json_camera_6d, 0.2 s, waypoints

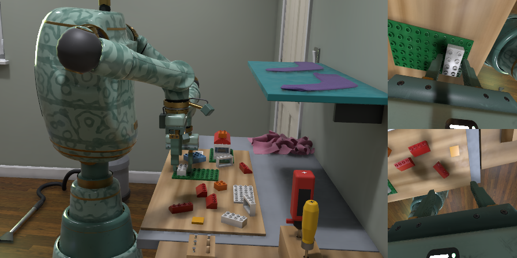R -46 71 1155, -1 97 25, -6 25 -97, 75. L -40 137 1516, -1 97 26, -100 -3 8, 42. Base. Camera 551, 2 -97 -25
{"right": {"position": [-0.046, 0.071, 1.155], "rotation": [0.998, 0.030, -0.059, -0.064, 0.250, -0.966], "gripper": 0.075}, "left": {"position": [-0.040, 0.137, 1.516], "rotation": [-0.088, 0.257, -0.962, -0.996, -0.032, 0.083], "gripper": 0.042}, "base": [0.000, 0.000, 0.000]}

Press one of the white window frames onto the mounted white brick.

{"right": {"position": [-0.046, 0.071, 1.155], "rotation": [0.998, 0.029, -0.059, -0.064, 0.250, -0.966], "gripper": 0.075}, "left": {"position": [-0.040, 0.136, 1.515], "rotation": [-0.088, 0.258, -0.962, -0.996, -0.033, 0.083], "gripper": 0.042}, "base": [0.000, 0.000, 0.000]}
